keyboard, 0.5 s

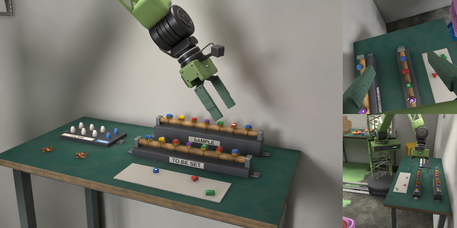R 132 264 891, 54 80 -24, -41 0 -91, 104. Camera 432, 0 30 95, 100 0 0

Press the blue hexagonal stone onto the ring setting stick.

> a2 r3
